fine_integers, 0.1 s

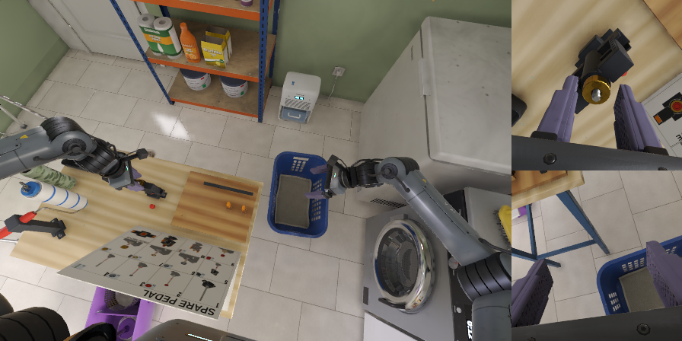R 498 -137 94, -3 65 -76, 99 -8 -11, 94. L 341 463 152, 0 0 -100, -83 -56 0, 38. Base. Camera 214 13 845, 35 8 -93, 23 -97 0
49821,-13679,9429,-18902,-16764,-5898,9400,34124,46324,15166,-27699,14812,68,3803,0,0,0

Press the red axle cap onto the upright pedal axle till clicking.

49815,-13642,9426,-18901,-16763,-5899,9400,33928,46279,17966,-27701,14809,54,3803,-3,1,0
